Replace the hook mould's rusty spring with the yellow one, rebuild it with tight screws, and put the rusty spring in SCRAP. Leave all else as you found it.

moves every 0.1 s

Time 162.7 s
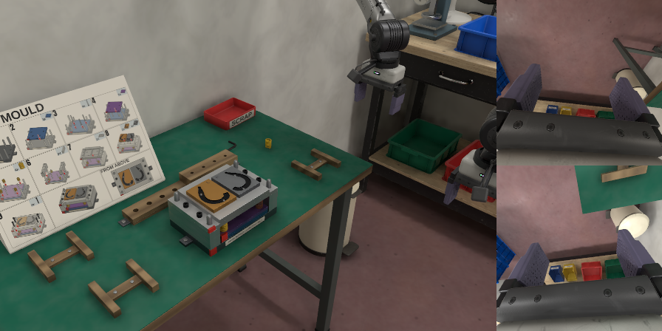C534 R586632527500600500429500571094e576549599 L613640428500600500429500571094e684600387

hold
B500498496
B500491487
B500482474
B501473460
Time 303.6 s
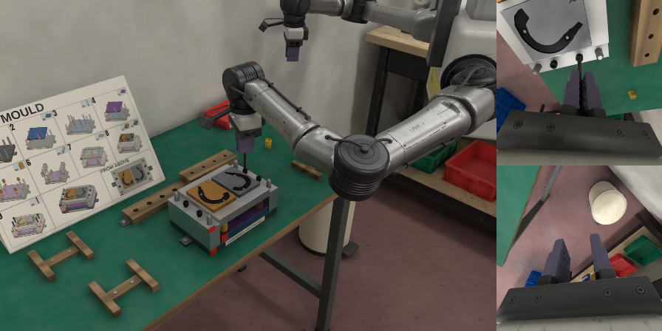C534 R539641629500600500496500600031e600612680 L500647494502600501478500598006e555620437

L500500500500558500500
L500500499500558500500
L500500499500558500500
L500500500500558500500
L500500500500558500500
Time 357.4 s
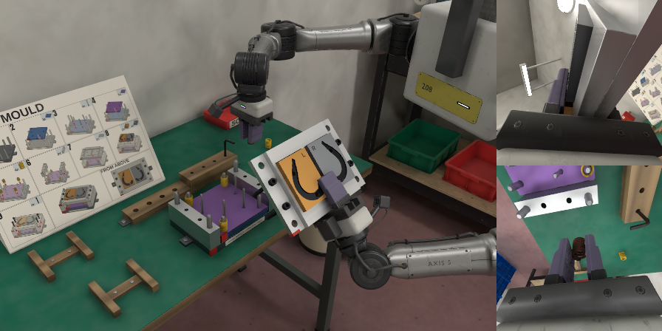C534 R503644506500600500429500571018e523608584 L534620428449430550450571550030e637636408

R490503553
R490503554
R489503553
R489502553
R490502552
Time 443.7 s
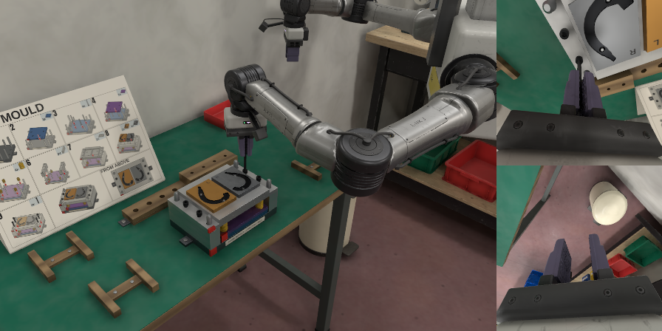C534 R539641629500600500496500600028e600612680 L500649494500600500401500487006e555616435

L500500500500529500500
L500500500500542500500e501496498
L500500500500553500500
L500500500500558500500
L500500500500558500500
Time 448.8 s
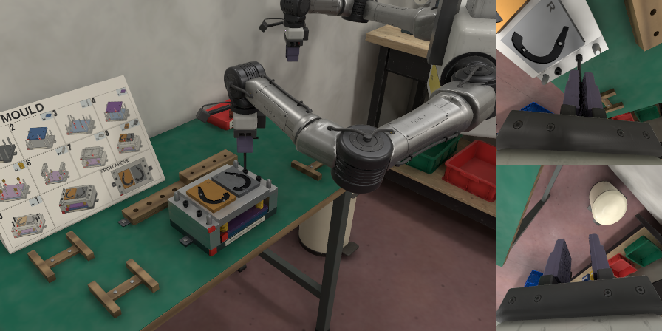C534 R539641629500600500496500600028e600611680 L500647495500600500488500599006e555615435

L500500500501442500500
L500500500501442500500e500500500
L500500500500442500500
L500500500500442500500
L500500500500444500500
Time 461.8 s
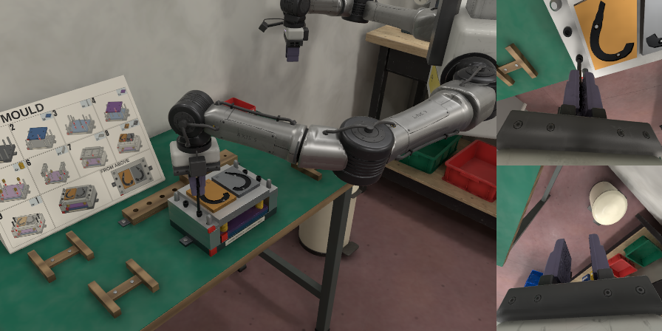C534 R539641629500600500496500600028e600611680 L475646453500600500594500534006e555610436

L499500499500442500500
L499501499500442500500
L500501500500442500500e500501500
L500500500500442500500
L500499499500442500500
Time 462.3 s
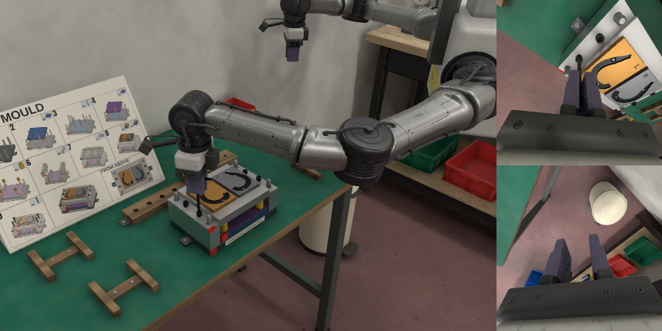C534 R539641629500600500496500600028e600611680 L475646452499600500513500599006e554610436

L500500499500442500500e500500500
L500500499500442500500
L501499499500442500500
L501500500500442500500
L500500500500442500500e501500500
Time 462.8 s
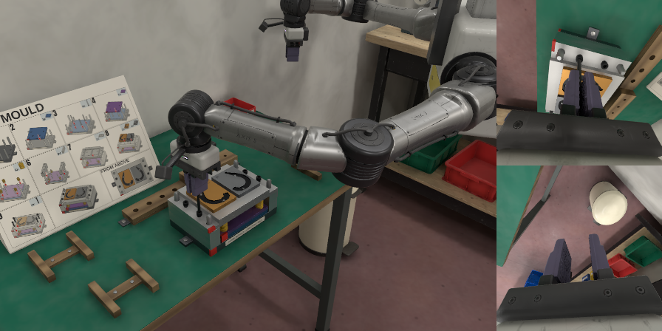C534 R539641629500600500496500600028e600611680 L475646452500600499417501556006e554612436

L500500500500442500500
L500500500500442500500
L501501500500442500500
L501500500500444500500e501500499
L501499500500456500500
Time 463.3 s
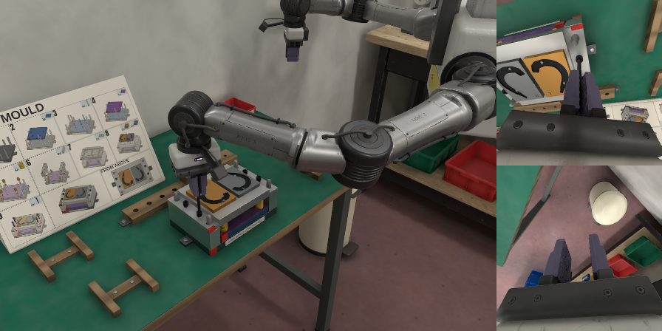C534 R539641629500600500496500600028e600611680 L475647452501600500412501453006e554612436

L500499500500470500500
L500501500500484500500
L500502501
L500502500
L500503500500500500500
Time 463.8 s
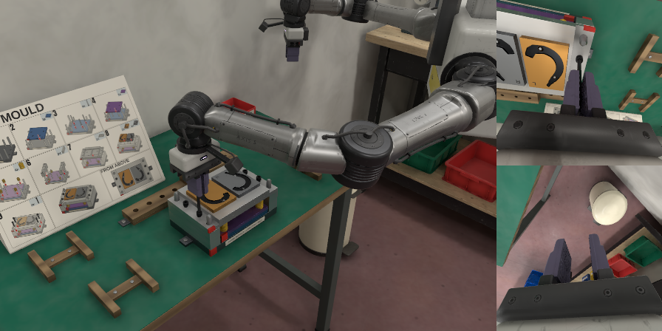C534 R539641629500600500496500600028e600611680 L475647452501600500429501430006e554613436

L500504500
L500504500
hold
hold
hold
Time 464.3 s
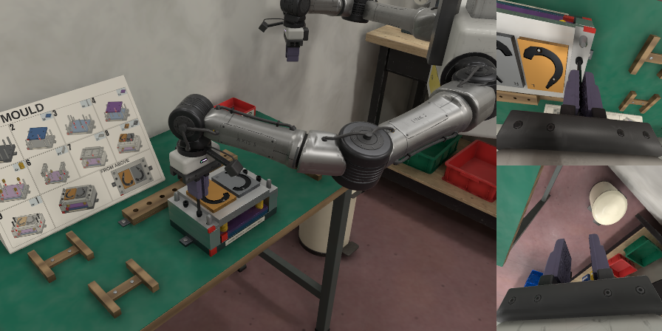C534 R539641629500600500496500600028e600611680 L475648452501600500429501430006e554613436

L500500500500514500500
L500500500500529500500
L500500500500543500500
L500500500500552500500e500495499
L500500500500557500500
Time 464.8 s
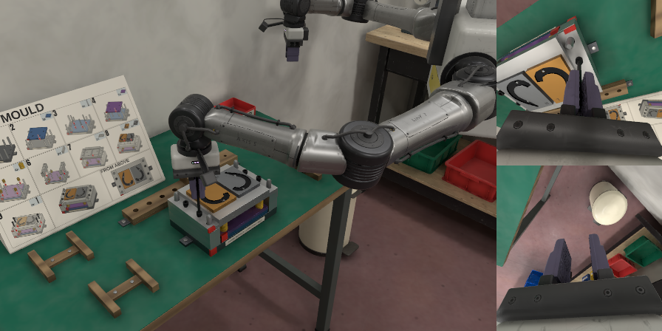C534 R539641629500600500496500600028e600611680 L475648452500600499400500494006e554612436

L499500500500558500500
L499500500500558500500
L499500500500558500500
L499500500500558500500
L499500500500558500500e499496500
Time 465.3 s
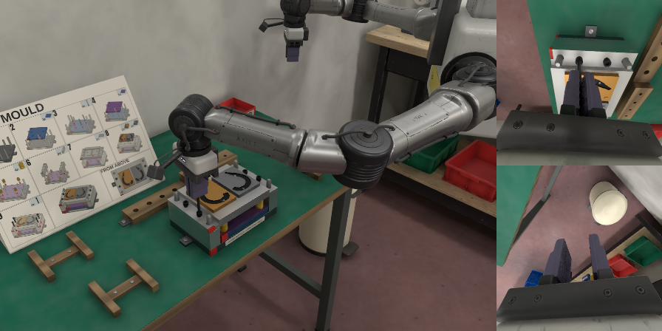C534 R539641629500600500496500600028e600611680 L475648452500600500450500586006e554612436

L500500500500559500500
L500500500500558500500
L500500501500558500500
L500500501500558500500e499497500
L500500501500559500500
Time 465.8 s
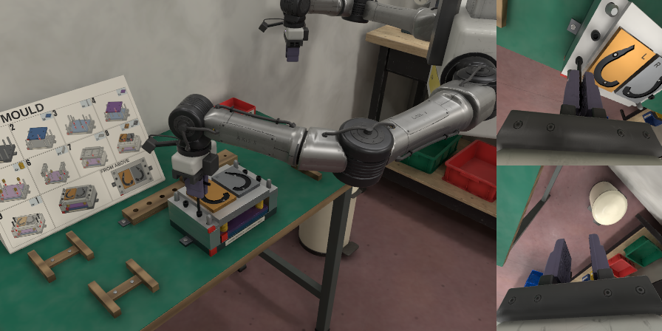C534 R539641629500600500496500600028e600611680 L475649453500600500555500584006e555611436

L500500500500559500500
L500500500500558500500
L500500500500558500500e502498499
L500500500500558501500
L501500500500558501500
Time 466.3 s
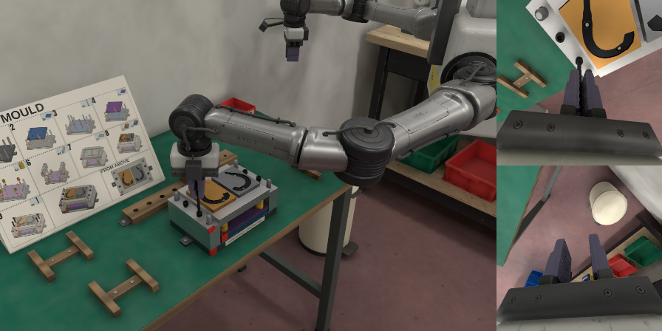C534 R539641629500600500496500600028e600611680 L475649453500600500599500489006e555610435

L501500500500558500500
L500500500500558500500e499496500
L500500500500558500500
L500500500500556500500
L500500500500545500500
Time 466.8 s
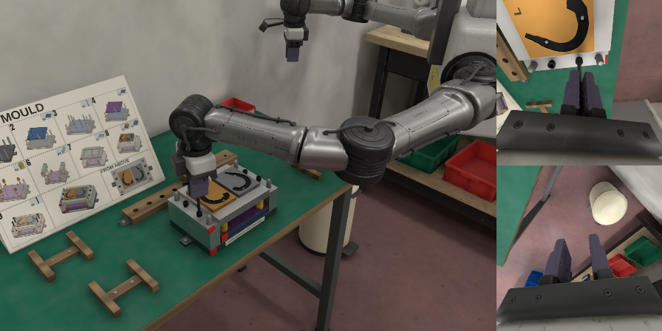C534 R539641629500600500496500600028e600611680 L475649453501600500538500408006e555610435

L500500500500530500500
L500500500501516500500
hold
hold
L500496500500499500500
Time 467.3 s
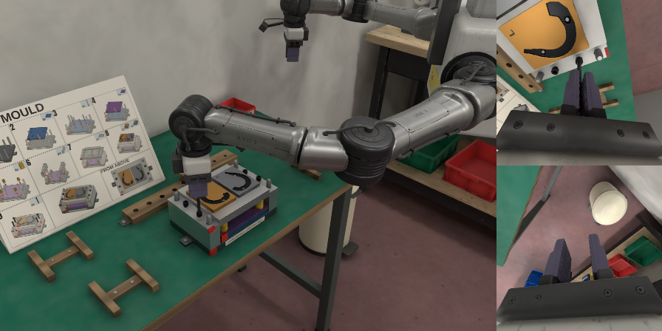C534 R539641629500600500496500600028e600611680 L475649452501600501519500402006e555610435

L500493500500496500500
L500494500500485500500
L500497501500472500500
L500499501500458500500e499498500
L500500501500448500500
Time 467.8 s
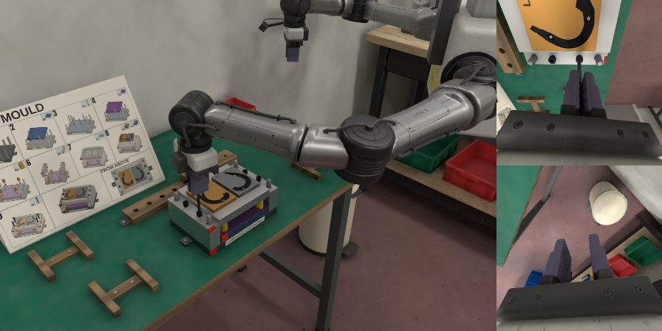C534 R539641629500600500496500600028e600611680 L475646453500600501565500424006e555609435

L499500500500443500500
L499500500500442500500
L499500500500442500500e500499500
L500501500500442499500
L500500499500442499500
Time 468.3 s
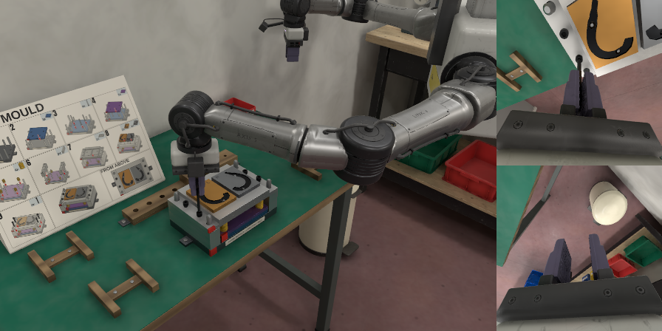C534 R539641629500600500496500600028e600611680 L475647453500600501597500523006e555610435

L499499500500442500500
L499500500500442500500e500498500
L500501499500443500500
L500500499500442500500
L500500499500442500500
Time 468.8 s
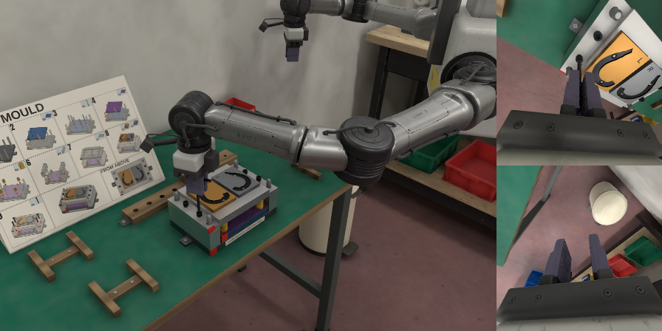C534 R539641629500600500496500600028e600611680 L475647452499600500524500597006e555610435

L500500500500442500500
L500500500500442500500
L500500499500442500500e499498500
L500500499500442500500
L501499499500442500500
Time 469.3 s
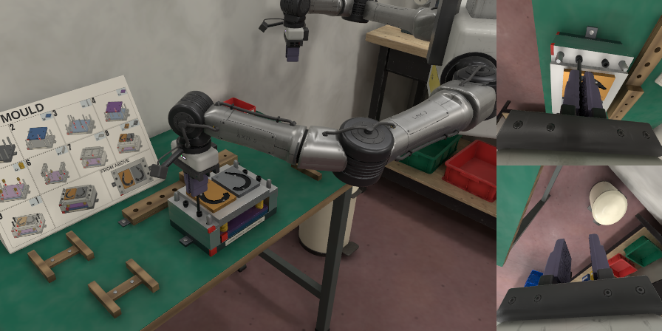C534 R539641629500600500496500600028e600611680 L475647452500600499424500565006e554611436

L501500500500442500500
L501500500500442500500
L500500500500442500500e501500500
L500500500500442500500
L500500500500444500500
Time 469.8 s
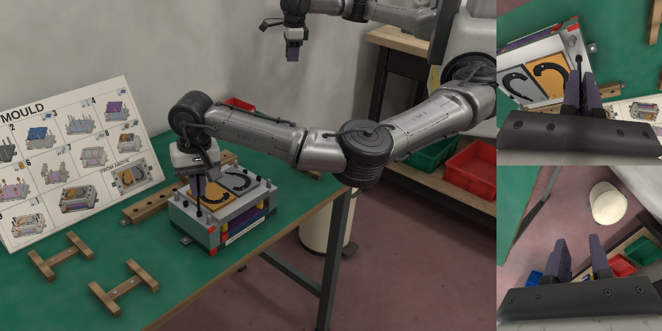C534 R539641629500600500496500600028e600611680 L475647452501600499407500462006e554612436

L501501501500455500500
L501500501500470500500
L500500500500484500500
L500501500
L500502500
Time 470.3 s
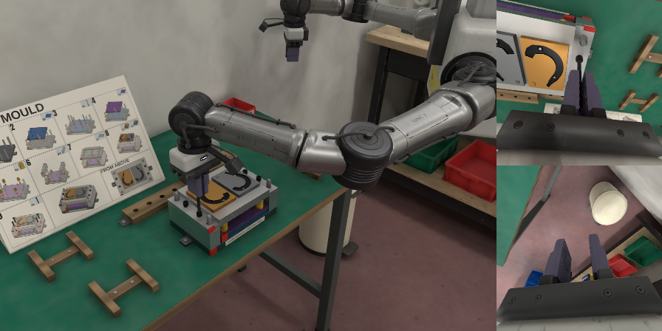C534 R539641629500600500496500600028e600611680 L475647452501600500429500430006e554613436

L500503500
L500504500500500500500
L500504500
hold
hold
hold
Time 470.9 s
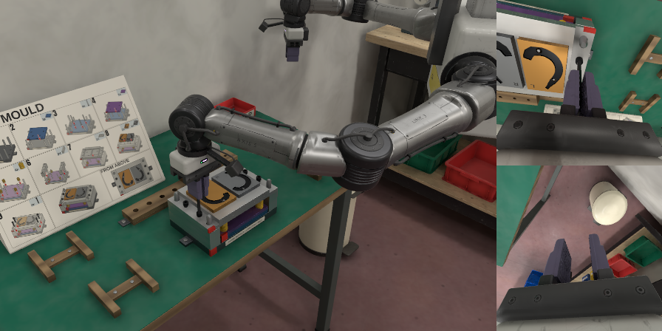C534 R539641629500600500496500600028e600611680 L475649452501600500429500430006e554614436

L500500500500514500500
L500500500500529500500e500495499
L500500500500543500500
L500500499500553500500
L499500500500557500500
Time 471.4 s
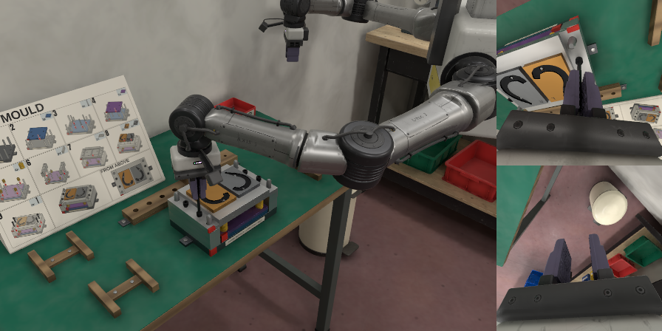C534 R539641629500600500496500600028e600611680 L475649452500600499401500483006e555612436

L499500500500558500500
L499500500500558500500
L499500500500558500500e499496500
L499500500500558500500
L499500500500558500500
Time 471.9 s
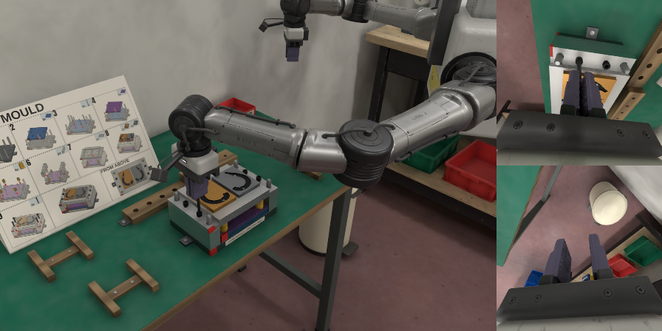C534 R539641629500600500496500600028e600611680 L475649452500600500440500580006e554612436

L500500500500558500500
L500500500500558500500
L500500501500558500500e501496499
L500500501500558500500
L500500501500558500500
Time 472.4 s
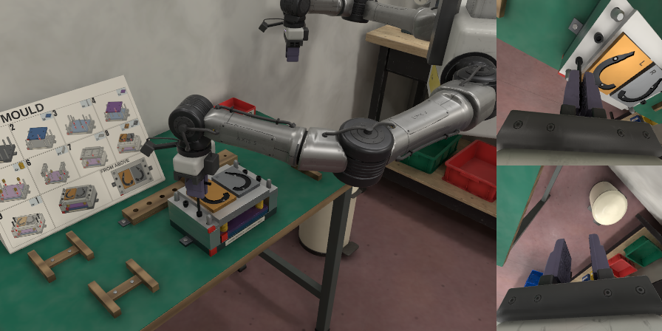C534 R539641629500600500496500600028e600611680 L475649452500600500545500590006e555611436

L500500501500559500500
L500500500500558501500
L500500500500558501500e501497498
L500500500500558500500
L500500500500559500500
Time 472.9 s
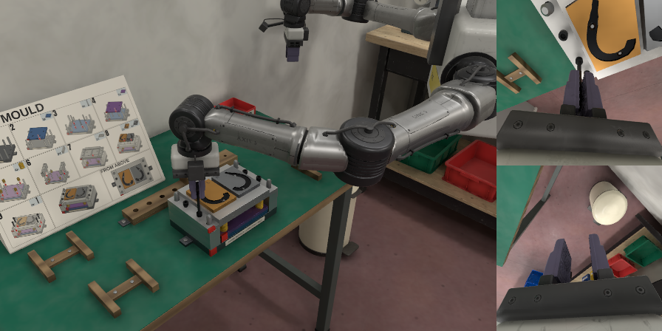C534 R539641629500600500496500600028e600611680 L475649453500600500600500501006e555610435

L501500500500559500500
L501500500500558501500
L500500500500558500500e502497499
L500500500500556500500
L500500500500545500500
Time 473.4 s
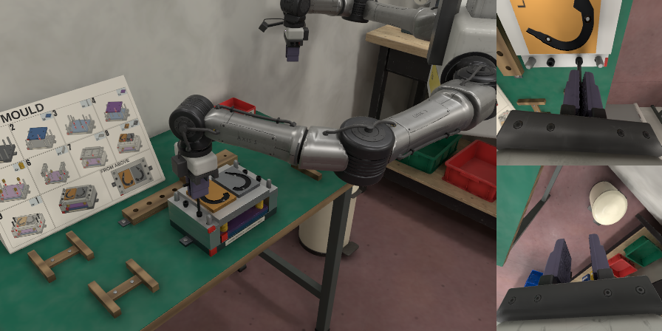C534 R539641629500600500496500600028e600611680 L475649453500600500546500411006e555610435

L500500500500530500500
L500500500501515500500
L500500500501505500500
hold
L500500500500500500500
L500499500
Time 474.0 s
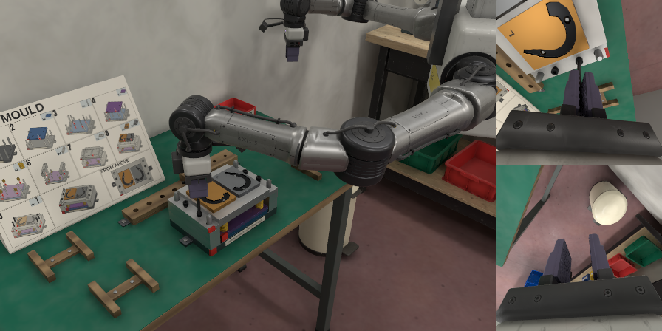C534 R539641629500600500496500600028e600611680 L476649452500600501519500402006e555610435

L500496500500499500500
L500493500500496500500
L500494500500485500500
L500497501500472500500
L500499501500458500500e499497500
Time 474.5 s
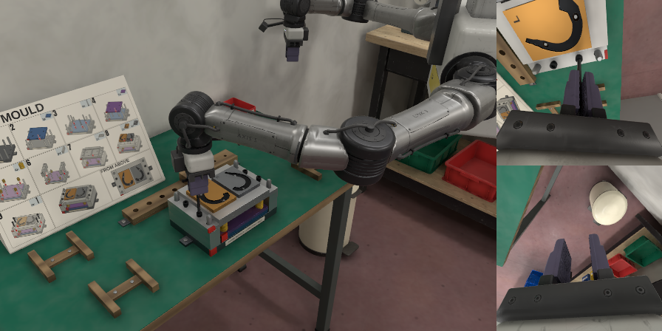C534 R539641629500600500496500600028e600611680 L476647452500600500541500409006e555610435

L499500501500448500500
L499500500500443500500
L500501500500442500500
L500500500500442500500
L499500500500442500500e499500501
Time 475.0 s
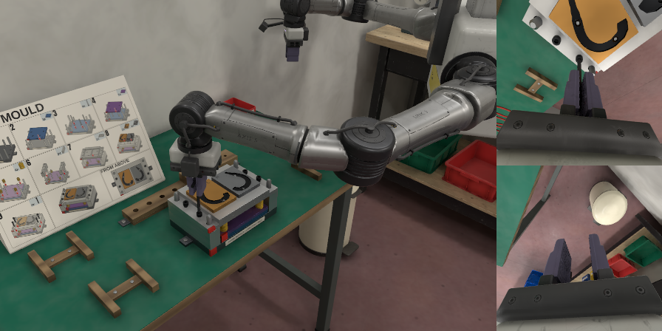C534 R539641629500600500496500600028e600611680 L475647453500600500599501490006e555610435

L499500500500442499500
L499500499500442500500
L500500499500442500500e501499499
L500500499500442500500
L499499499500442500500
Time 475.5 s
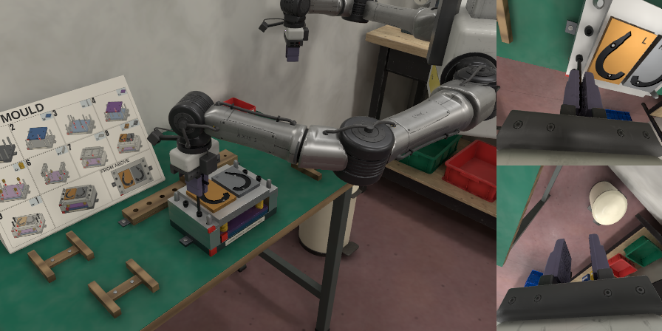C534 R539641629500600500496500600028e600611680 L475647452500600500554500584006e555610436

L499500500500442500500
L500501500500442500500e500500500
L501500500500443500500
L501499499500442500500
L500500499500442500500
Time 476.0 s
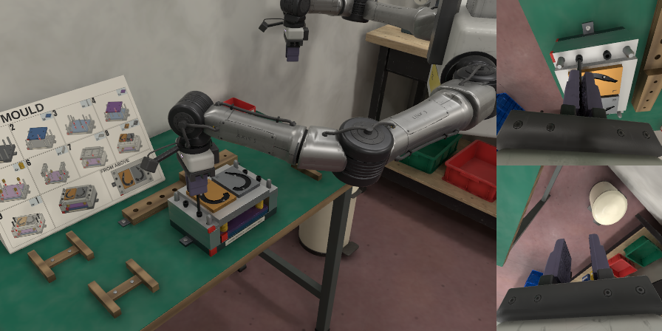C534 R539641629500600500496500600028e600611680 L475647452500600499449501586006e554611436

L500500500500442500500e501501500
L501501500500442500500
L501500499500442500500
L501500499500442500500e501500499
L500500501500442500500
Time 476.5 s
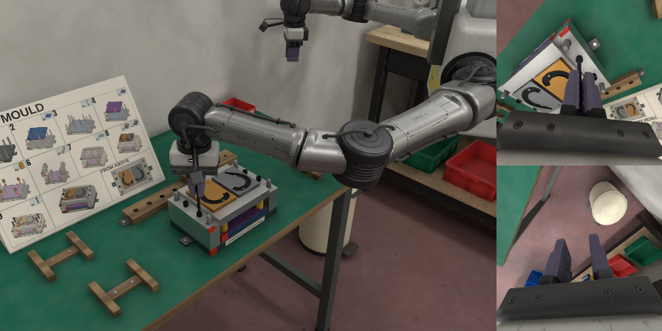C534 R539641629500600500496500600028e600611680 L475647452501600500400501494006e554612436

L500499501500444500500
L500500500500456500500
L501500500500470500500
L501501500500484500500
L500502500
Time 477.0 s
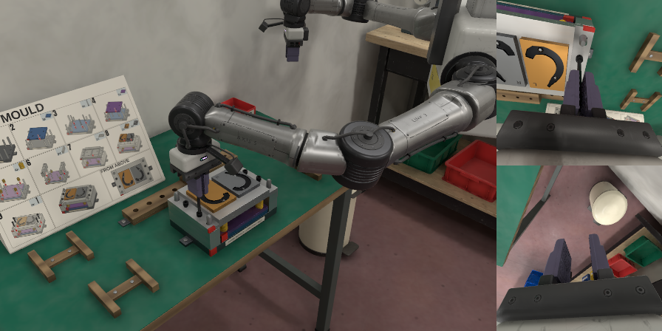C534 R539641629500600500496500600028e600611680 L476647452501600500428501430006e554613436

L500502500
L500503500
L500504500
L500504500
hold
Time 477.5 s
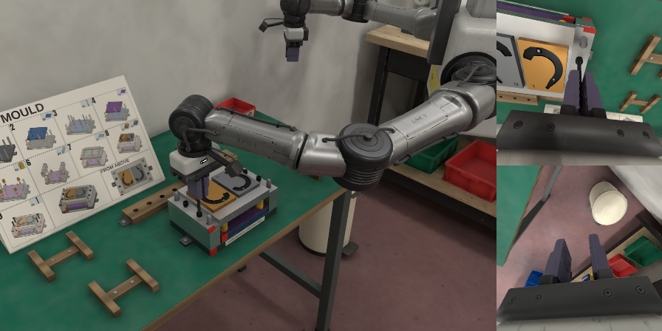C534 R539641629500600500496500600028e600611680 L475649452501600500429501430006e555614436

hold
L500500500500513500500
L500500500500529500500e501497499
L500500500500543500500
L500500500500553500500
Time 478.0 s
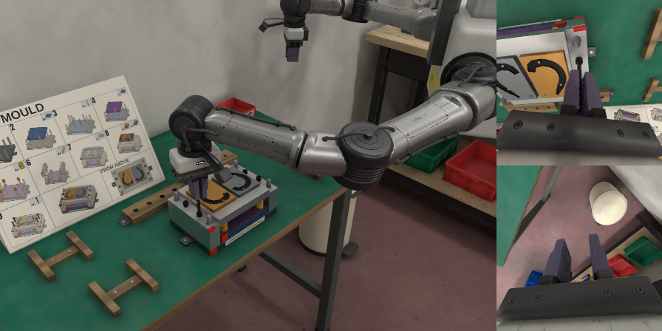C534 R539641629500600500496500600028e600611680 L475649452500600500407500463006e555613436

L499500500500557500500
L499500500500558500500e500497500
L499500500500558500500
L499500500500558500500
L500500500500558500500
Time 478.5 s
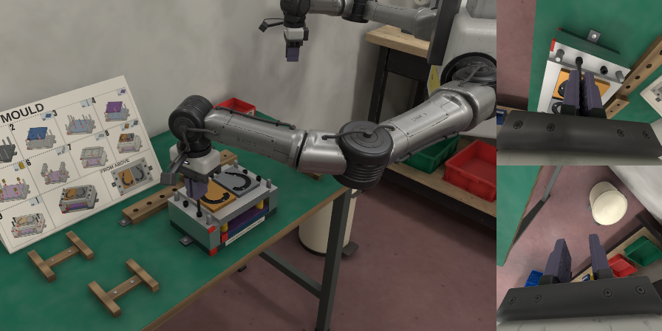C534 R539641629500600500496500600028e600611680 L475649452500600500424500565006e554612436

L500500500500558500500e500496499
L500500500500558500500
L500500500500558500500
L500500501500558500500
L500500501499559500500
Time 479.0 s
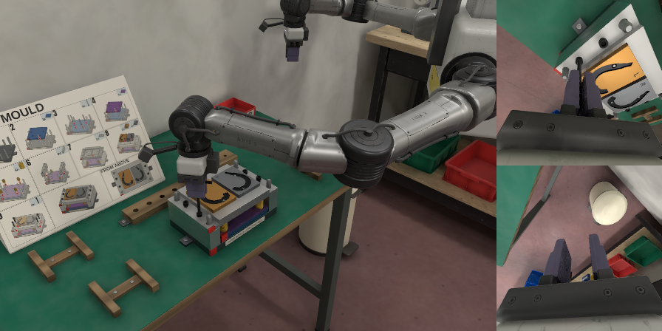C534 R539641629500600500496500600028e600611680 L475649452500600500524500597006e555612436

L500500501500559500500e499496500
L500500500500558500500
L500500500500558500500
L500500500500558501500
L500500500500558500500
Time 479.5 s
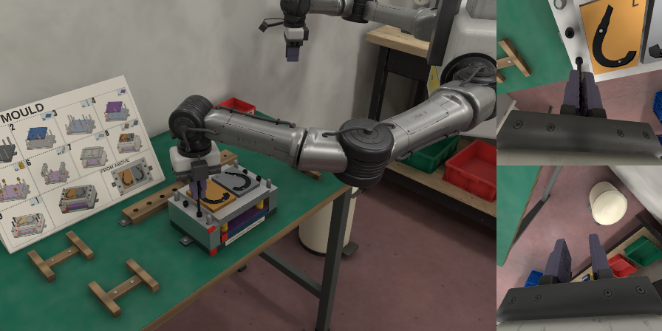C534 R539641629500600500496500600028e600611680 L475649453500600500598500522006e555611435

L500500500500558500500e502497499
L500500500500558501500
L501500500500559501500
L500500500500558500500
L500500500500556500500e499496500
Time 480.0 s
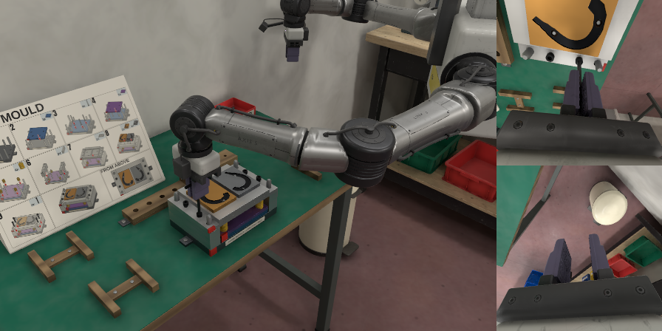C534 R539641629500600500496500600028e600611680 L475649453500600500563500423006e555611435

L500500500500544500500
L500500500500531500500
L500500500500516500500
hold
hold
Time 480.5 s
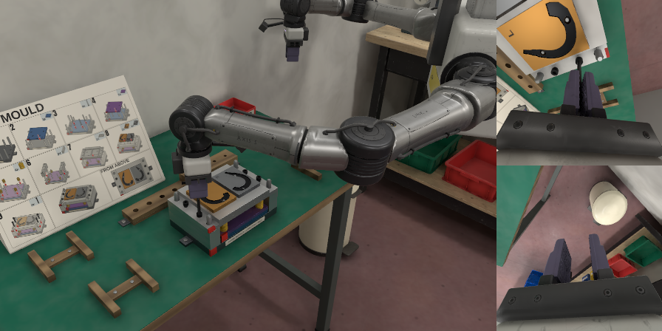C534 R539641629500600500496500600028e600611680 L475649452501600500519500402006e555610435

L500496500
L500493500500496500500
L500494500500485500500
L500498500500472500500
L500500500500458500500
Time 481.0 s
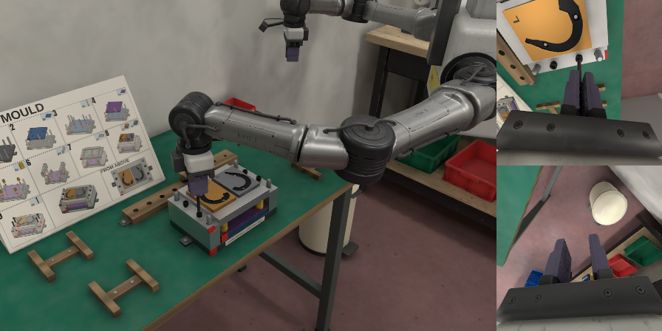C534 R539641629500600500496500600028e600611680 L475647452500600500541500409006e555609435

L500500501500448500500
L499500501500443500500e501499500
L499499500500442500500
L499499500500442500500
L500501500500442500500
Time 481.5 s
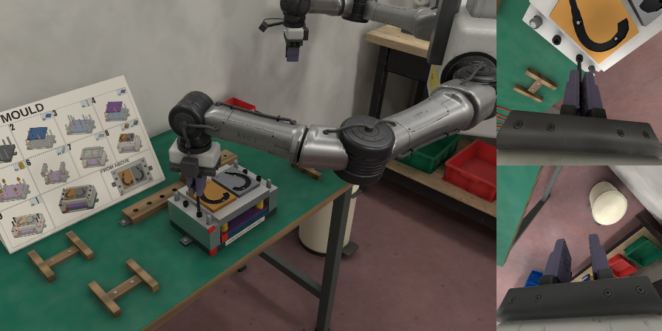C534 R539641629500600500496500600028e600611680 L475647453500600500600500490006e555610435

L500500500500442500500
L500500499500442500500e499499500
L499500499500442500500
L499500499500442500500
L500500500500442500500
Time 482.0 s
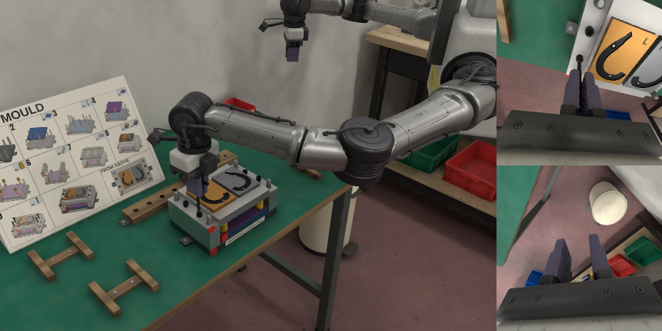C534 R539641629500600500496500600028e600611680 L475647452500600500554500584006e555611436

L500500500500443500500e500499500
L500500499500443500500
L500499499500442500500
L500500499500442500500
L500500500500441500500e501500500
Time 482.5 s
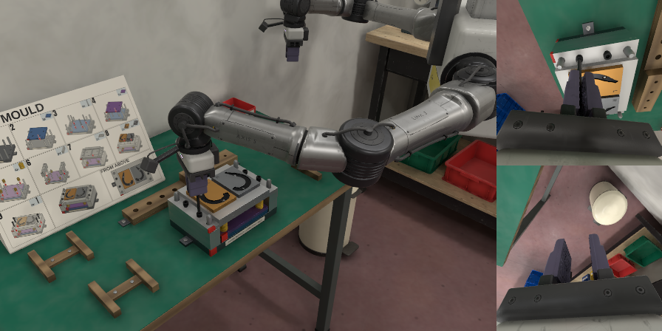C534 R539641629500600500496500600028e600611680 L475647452500600499450501586006e554611436

L501500500500442500500
L501500499500442500500
L501500499500442500500
L500500500500442500500e501500500
L500500501500442500500
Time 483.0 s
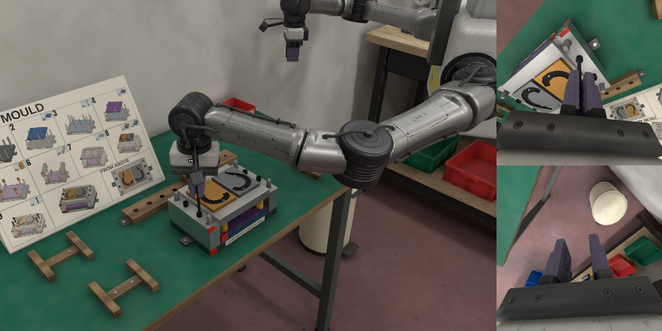C534 R539641629500600500496500600028e600611680 L475647452501600500400501493006e554612436

L500500501500445500500
L501501500500456500500
L501500500500469500500
L500500500500484500500
L500501500
